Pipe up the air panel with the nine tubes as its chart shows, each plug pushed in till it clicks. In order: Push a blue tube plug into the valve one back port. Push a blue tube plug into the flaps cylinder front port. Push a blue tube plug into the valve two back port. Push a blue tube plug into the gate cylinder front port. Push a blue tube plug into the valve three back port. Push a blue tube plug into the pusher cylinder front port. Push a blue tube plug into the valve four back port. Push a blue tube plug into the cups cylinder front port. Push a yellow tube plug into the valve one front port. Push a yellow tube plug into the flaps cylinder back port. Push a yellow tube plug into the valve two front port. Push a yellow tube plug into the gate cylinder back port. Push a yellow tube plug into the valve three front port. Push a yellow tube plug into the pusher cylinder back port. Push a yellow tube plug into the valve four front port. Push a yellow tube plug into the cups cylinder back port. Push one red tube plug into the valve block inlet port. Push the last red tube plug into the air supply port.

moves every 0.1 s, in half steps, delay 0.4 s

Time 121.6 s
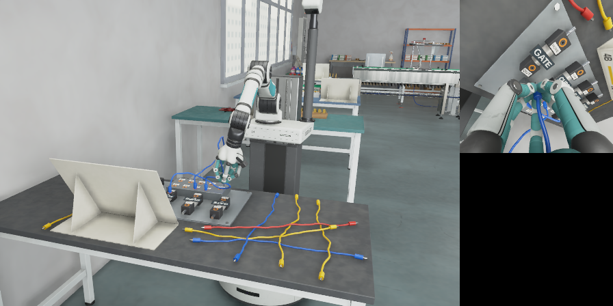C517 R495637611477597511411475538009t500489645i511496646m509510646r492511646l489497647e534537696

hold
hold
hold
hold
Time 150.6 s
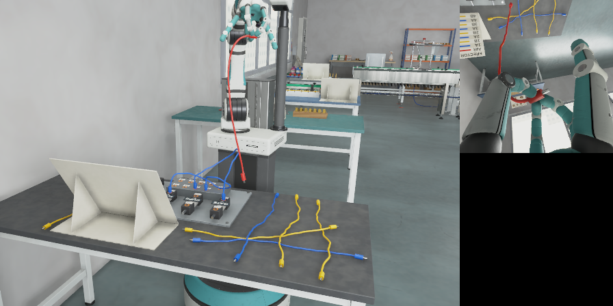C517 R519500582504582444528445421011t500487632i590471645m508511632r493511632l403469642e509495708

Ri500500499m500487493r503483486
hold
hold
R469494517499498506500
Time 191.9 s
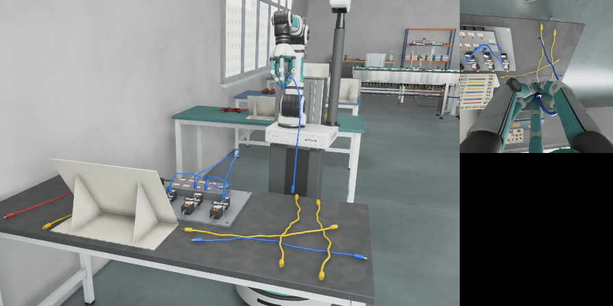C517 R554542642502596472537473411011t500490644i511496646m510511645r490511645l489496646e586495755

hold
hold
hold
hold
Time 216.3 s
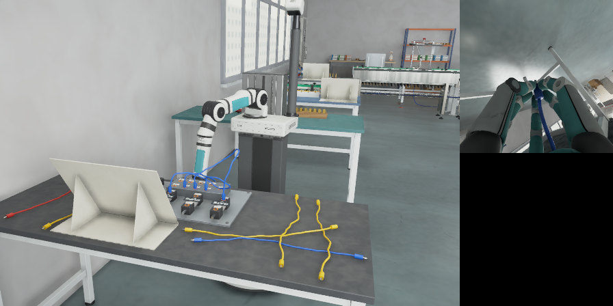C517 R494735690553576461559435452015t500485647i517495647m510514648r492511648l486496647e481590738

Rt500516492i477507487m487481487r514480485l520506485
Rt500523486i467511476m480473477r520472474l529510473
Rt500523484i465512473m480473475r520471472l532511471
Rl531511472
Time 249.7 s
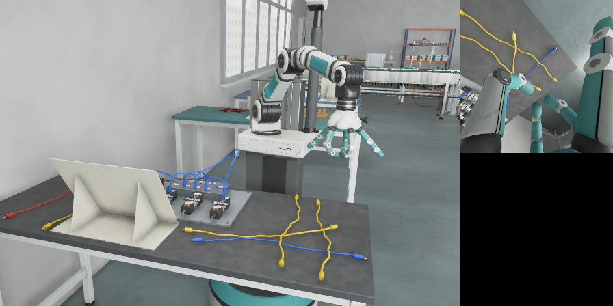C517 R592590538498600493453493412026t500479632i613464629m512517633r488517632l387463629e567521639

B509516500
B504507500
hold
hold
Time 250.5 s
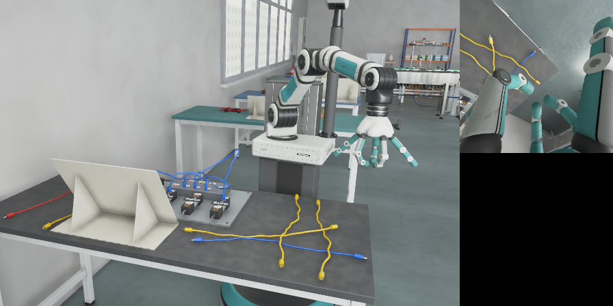C517 R604589521498600493453493412026t500479632i613464629m512517633r488517632l387463629e578521624

hold
R500526504500500500500
R500558504502500501500
R501588503504500500500
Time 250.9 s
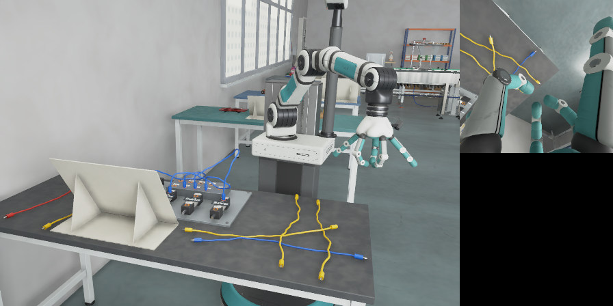C517 R605590520498600493453493412026t500479632i613464629m512517633r488517632l387463629e578521623

R501602503504500500500
R500612504503500502500
R500612504503500502500
R500612504504500500500
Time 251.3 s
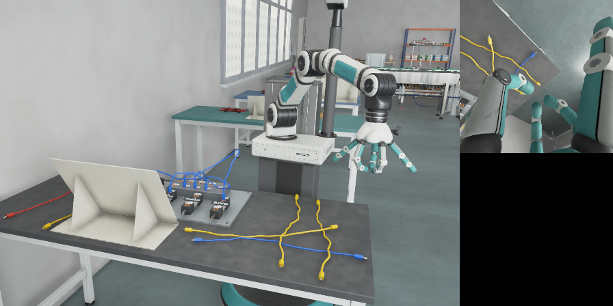C517 R605596521498600494453493412026t500479632i613464629m512517633r488517632l387463629e578522622

R500612504504500500500
R501610503503500502500
R501604503503500502500
R500584504
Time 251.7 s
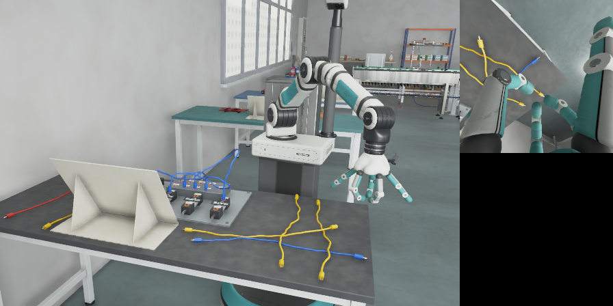C517 R605624521497600498454497412026t500479632i613464629m512517633r488517632l387463629e581532615

R500560504502500501500
R498530503
R499508502
hold
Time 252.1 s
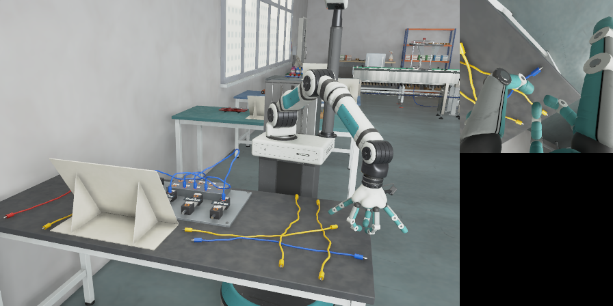C517 R605648521495600502453499412026t500479632i613464629m512517633r488517632l387463629e583543609

hold
R496520502500496500500
R494544503500492500500
R494552503500492500500
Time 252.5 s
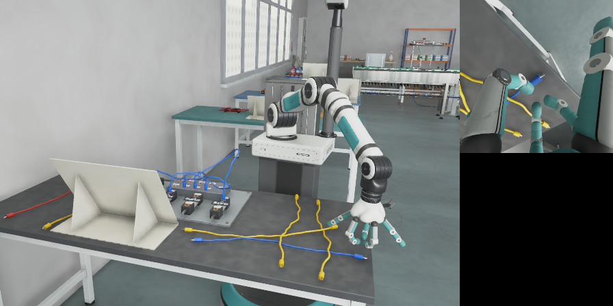C517 R605654521495600502453500412026t500479632i613464629m512517633r488517632l387463629e583545607

R494546503498494499500
R495538504498496499500
R498530503
R501516503
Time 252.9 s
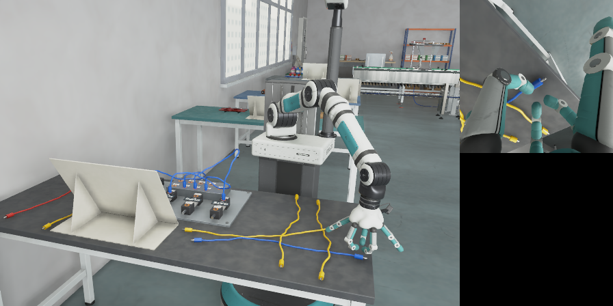C517 R605661521495600503457500410026t500479632i613464629m512517633r488517632l387463629e583548606

hold
hold
hold
Rt500503500m498497500r502497500
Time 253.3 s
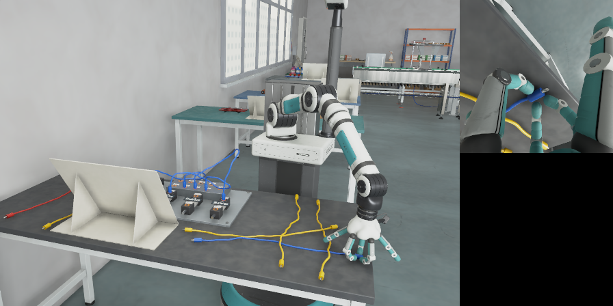C517 R604669521495600502459500409026t500479632i613464629m512517633r488517632l387463629e583553604

Rt500505500m497496500r503496500
Rm497495500
Rt500505500m497495500r503496500
Rt500505500m497495500r503496500
Rt500499500m500500499r503496500
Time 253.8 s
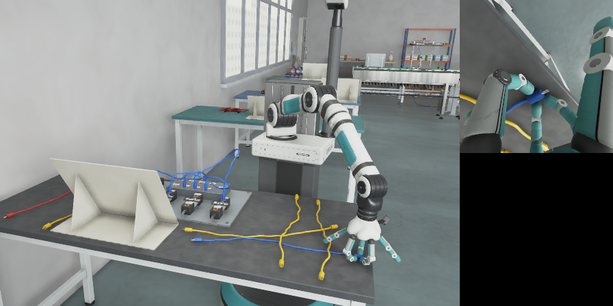C517 R604669521495600502459500409021t500482632i613464629m511515633r489516632l387463629e583553604

Rt500503498m498497497r501498498l501500501
Rt500509493i496501503m495492493r504494494l504501503
R499498502t500515488i494502505m492488490r506490490l506502505
Rt500515487i494502505m492488489r507489489l506502505
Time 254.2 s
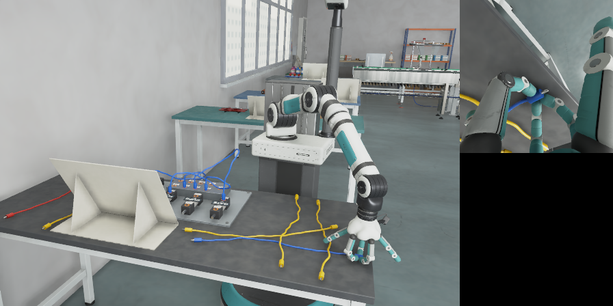C517 R604669521495600502459500409014t500485634i613464629m509512634r491512633l387463629e583553604

Rt500515488i494502505m493488490l506502505
Ri494502505m493487490r508489490l506502505
Rt500514489i494502504l506502505
Ri494502504l506502504
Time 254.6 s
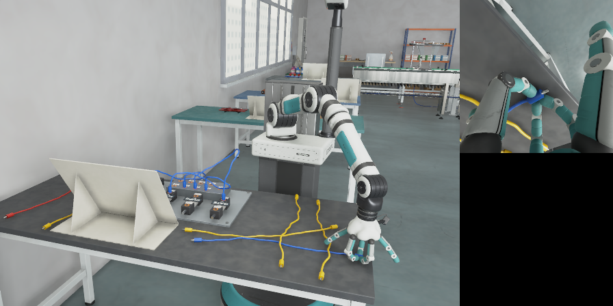C517 R604669521495600502459500409011t500487632i609465633m507511632r492512632l391465633e583553604

Ri493502504l506502504
Ri493502504m492487489l506502504
R499496502i493502504l507502504
R499488502i493502504
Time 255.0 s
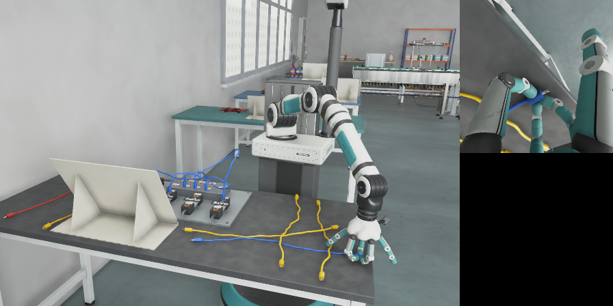C517 R604669521495600502459500409011t500487631i601468639m507511632r493512632l398467638e583553604

R499478502
R499470502i496501502l505502503
R497464498l505502503
R494454490
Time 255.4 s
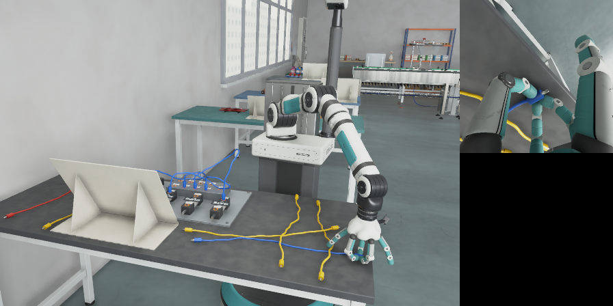C517 R604668521495600502459500409011t500487631i593470643m507511632r493512632l403468641e583553604

R490446478
R483442469496500500500
R474442466491500499500
R463440460485500498500
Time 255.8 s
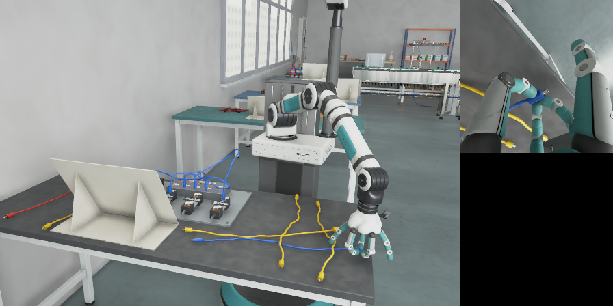C517 R604661520495600502459500409011t500487631i589471645m507511632r493512632l409470644e583549605

R457442454480500498500
R455440450479500500500
R455440450479500500500
R456438453478500499500
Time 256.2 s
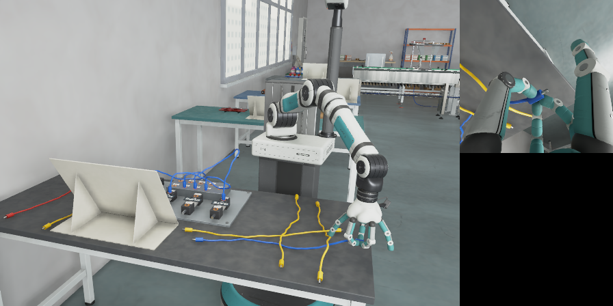C517 R599650513496600497459495409011t500487631i589471645m507511632r493512632l410471645e580547606

R453438457477500500500
R450432462477500500500
R449426468477500500500
R451420476476500502500
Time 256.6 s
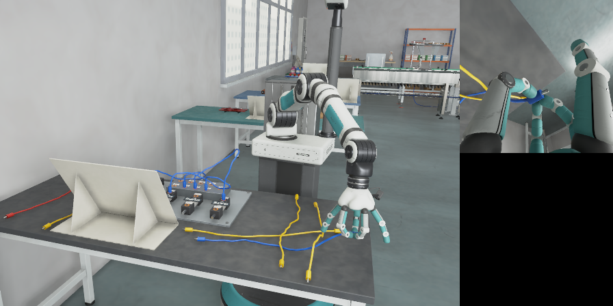C517 R588636499497598480459480411011t500487631i589471645m507511632r493512632l410471645e574541608

R451418485476502502500
R449416491476502502500
R447414495477500503500
R448412498477500503500
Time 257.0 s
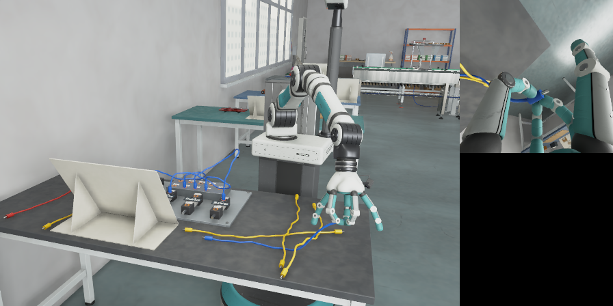C517 R578620491496593463459464416011t500487631i589471645m507511632r493512632l410471645e569532612

R450416499477502503500
R457426498479502504500
R466442499485500503500
R481468501492500502500
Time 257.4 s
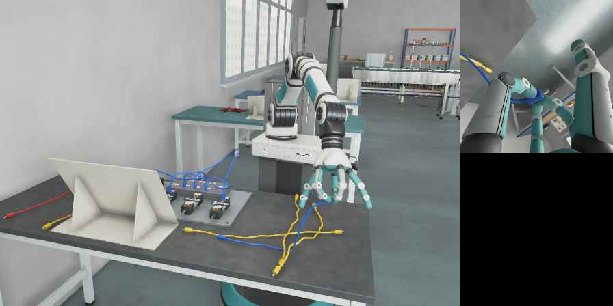C517 R566602489495584447459449424011t500487631i589471645m507511632r493512632l410471645e564522621

hold
R501498503
hold
hold
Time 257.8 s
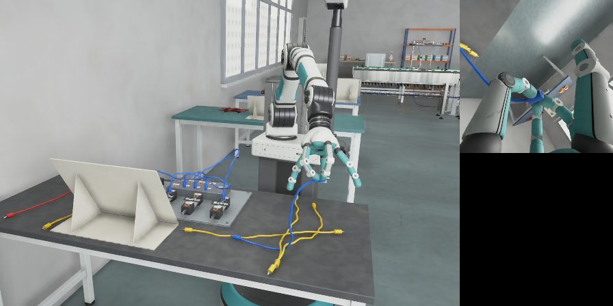C517 R559589488493578437460440431011t500487631i589471645m507511632r493512632l410471645e562516626

hold
R503470506496500500500
R507442511494500499500
R510426515491498499500
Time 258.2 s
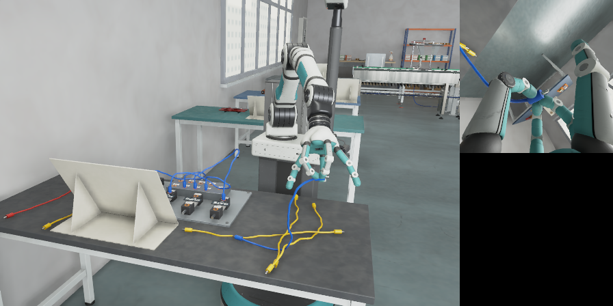C517 R559589488492578437460440431011t500487631i589471645m507511632r493512632l410471645e562516626

R511424513491498499500
R511424513489500498500
R511424513489500498500
R511422513489500498500
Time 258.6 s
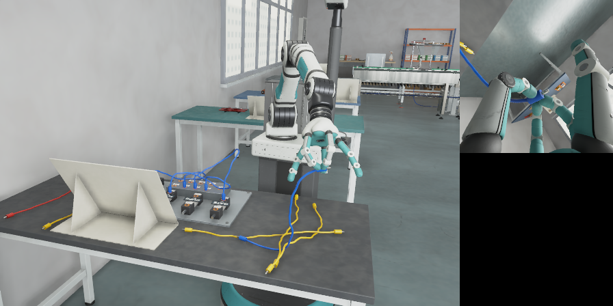C517 R561579489493575434460437433011t500487631i589471645m507511632r493512632l410471645e562513631

R509422512491500499500
R508424514491500499500
R509422517489498498500
R508422518491498499500
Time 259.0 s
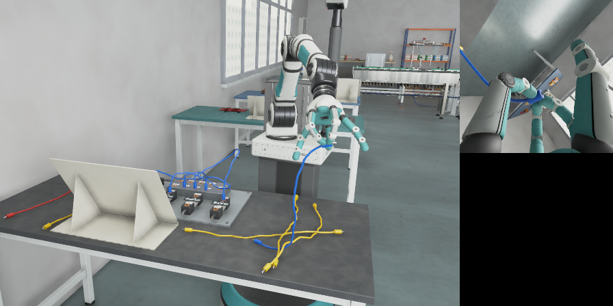C517 R564563491494569428459433438011t500487631i589471645m507511632r493512632l410471645e563508638

R507424520491500499500
R505424519491500499500
R504424521491500499500
R502424524493500500500
